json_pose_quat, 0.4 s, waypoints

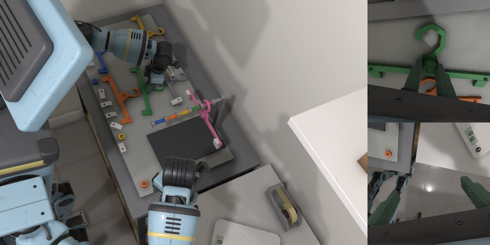R 376 -301 1080, 0 1 -100, 43 -90 -1, 110. L 541 267 814, -24 8 -97, -31 -95 0, 24. Base. Camera 188 -583 2072, 28 43 -86, 90 -42 8
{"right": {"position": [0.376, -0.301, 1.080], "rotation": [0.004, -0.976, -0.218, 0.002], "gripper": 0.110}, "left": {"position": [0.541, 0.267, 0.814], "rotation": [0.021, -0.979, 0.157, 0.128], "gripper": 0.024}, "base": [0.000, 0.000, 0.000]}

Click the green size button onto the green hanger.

{"right": {"rotation": [0.004, -0.976, -0.218, 0.001]}, "left": {"position": [0.540, 0.267, 0.815], "gripper": 0.040}}
